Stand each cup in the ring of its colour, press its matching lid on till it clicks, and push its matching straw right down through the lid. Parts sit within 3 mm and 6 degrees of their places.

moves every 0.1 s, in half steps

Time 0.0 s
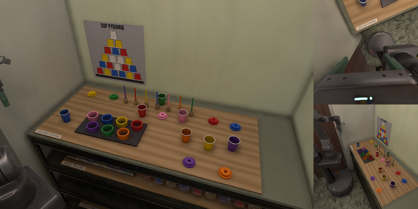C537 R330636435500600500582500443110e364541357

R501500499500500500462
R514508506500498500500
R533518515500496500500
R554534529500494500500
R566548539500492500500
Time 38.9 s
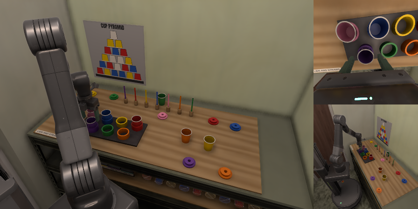C537 R411684464500600500595500469072e417556404

R543444526
R568462541
R584480553
R594488558
R595490559
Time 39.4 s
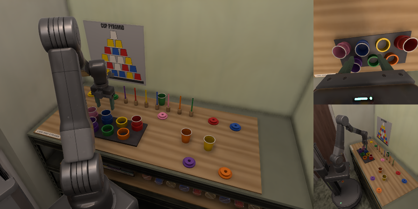C537 R429676476500600500595500469072e427556407

R595488559
R594490558
R594490558
R594488558
R594488558
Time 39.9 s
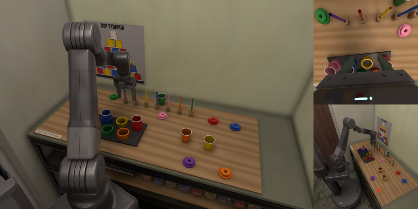C537 R457673494500600500595500469072e438562418

R593488556
R593488556
R593488556
R594492558
R594498558
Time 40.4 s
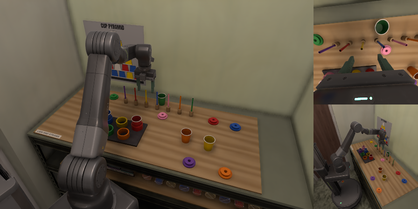C537 R483671511500600500595500469072e451574430

R593508556
R588520555
R575538545
R555550533
R530548518
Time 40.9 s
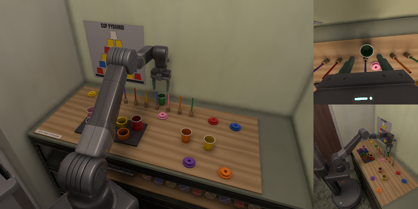C537 R503681523500600500595500469072e463593443

R511540506
R503520500
hold
R500498497
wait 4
R499498496
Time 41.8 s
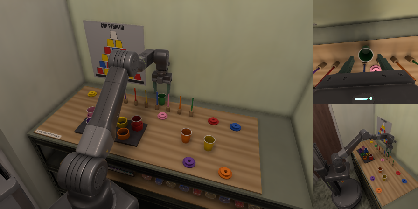C537 R504685524500600500595500469072e464597445

hold
hold
hold
R500520497
R500542497
R500544497
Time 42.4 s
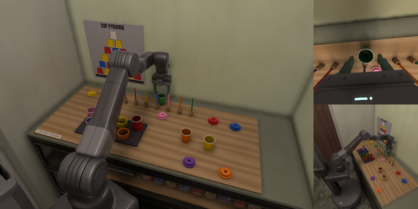C537 R504690524500600500595500469072e464599446

R500530497
R500516497
hold
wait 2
R500498497500500500472
hold
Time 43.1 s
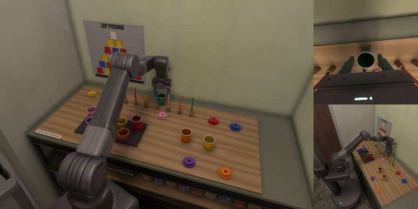C537 R504694524500600500595500469072e465601447

hold
hold
hold
hold
R500486497
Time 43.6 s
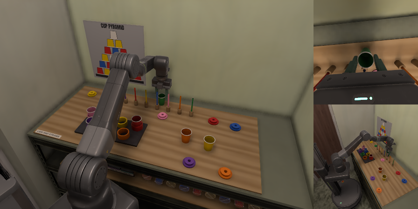C537 R504694524500600500595500469049e465601447

R500462497
R499434499
R499412499
R497400494
R492398488
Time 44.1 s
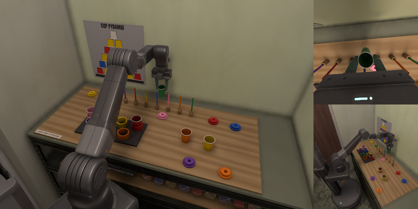C537 R503676523500600500595500469046e463593443

R480408478
R462428464
R447456448
R435484438
R428504431
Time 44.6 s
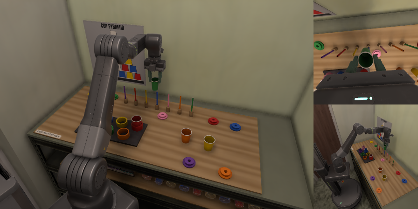C537 R492660513500600500595500469046e456575431

R426514429
R426516429
R425516428
R425516428
R426516429
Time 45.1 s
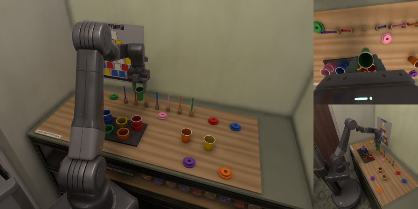C537 R471665494501600500595500469046e445561416

R426518429
R425518428
R425516428
R426516429
R426518429
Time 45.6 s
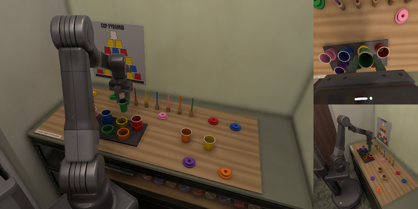C537 R450670474501600500595499469046e436553403

R426518429
R431524434
R436532439
R452536454
R476534474
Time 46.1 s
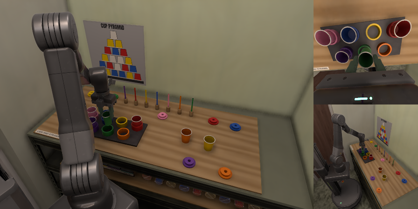C537 R433678458501600500595499469046e429550396

R492524488
R497510497
hold
hold
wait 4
R503500497
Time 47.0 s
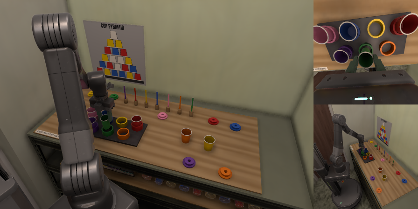C537 R431681457500600500595500469046e428551398

hold
hold
hold
R501514499
R500530500
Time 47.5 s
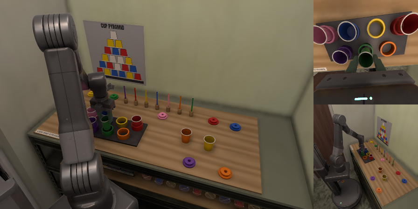C537 R432684457500600500595500469046e428552399

R500538500
R501534499
R501526499
R501516499501500501527
R500506497
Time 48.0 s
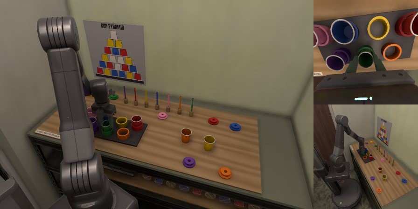C537 R431691457500600500595500469046e426555406

R500500497500500500500
hold
R501500499
hold
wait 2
R501472499
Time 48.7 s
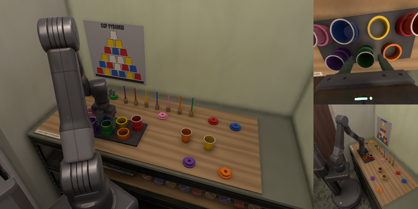C537 R431692457500600500595500469073e426555406

R504446499
R520440495
R541450492
R571472489
R597494487
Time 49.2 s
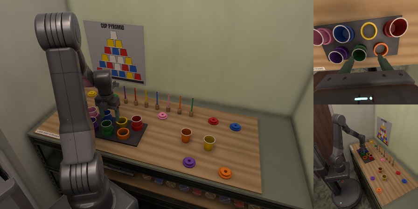C537 R440679456500600500595500469073e432550396

R607504486
R608506485
R607508483
R608508485
R607506486
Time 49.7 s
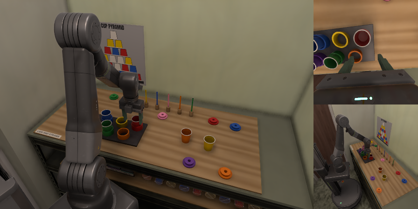C537 R470681452499600500595501469073e445551398

R607506486
R608506485
R608506485
R607506486
R605506487
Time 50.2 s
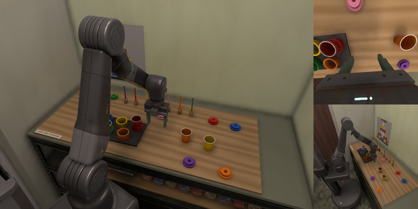C537 R499683448499600500595501469073e460555401

R605506484
R605506484
R598506486
R590504488
R568502489
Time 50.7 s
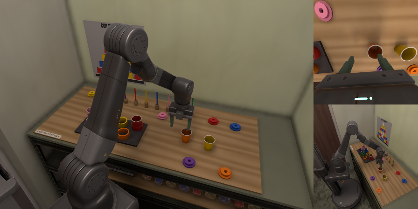C537 R527685445499600500595501469073e476561404

R544502492
R520500495
R504498499
hold
hold
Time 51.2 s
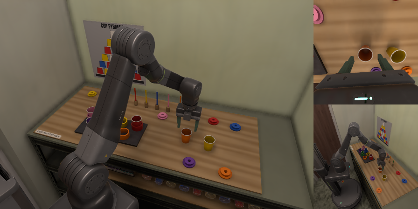C537 R534685444500600500595500469073e479563404

hold
hold
R494498500
hold
hold
hold
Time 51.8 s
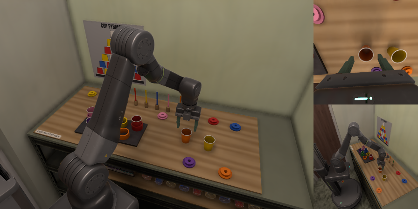C537 R533685444500600500595500469073e479562404

R499522499
R499544499
R500544500
R499532499
R499516499
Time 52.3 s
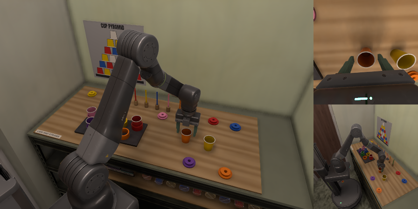C537 R533694444500600500595500469073e482567408

hold
R499498499
hold
R499498499500500500472
hold
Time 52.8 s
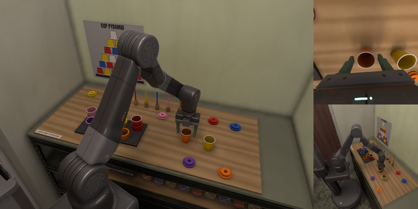C537 R533694444500600500595500469073e483567408

hold
hold
hold
hold
R497496500
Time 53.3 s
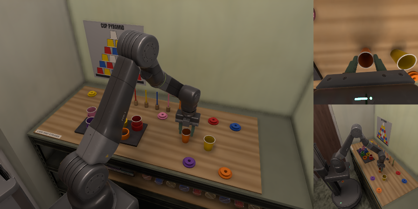C537 R533694444500600500595500469047e483567408

R494476500
R483456499
R456452502
R429458506
R409472505
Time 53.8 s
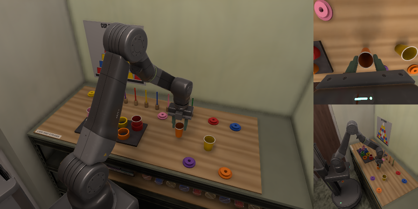C537 R522684445500600500595500469046e474560403

R401486504
R398494507
R398496507
R396496506
R396496506
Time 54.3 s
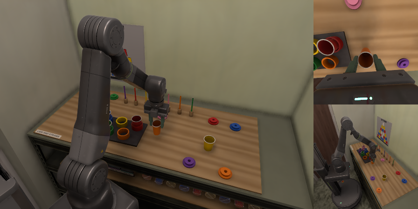C537 R494683447500600500595500469046e458554400

R396496506
R396496506
R398496507
R401496507
R405496506
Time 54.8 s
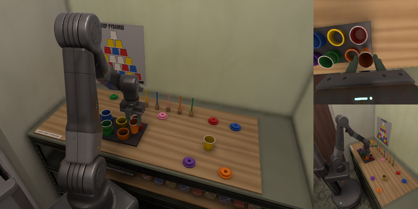C537 R468682449500600500595499469046e444550397

R414496504
R435496503
R459498503
R482500501
R494500500
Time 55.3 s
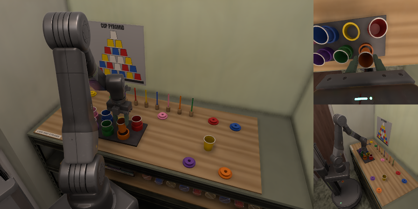C537 R453682450500600500595500469046e437550396

hold
hold
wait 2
R503498497
hold
R503500497
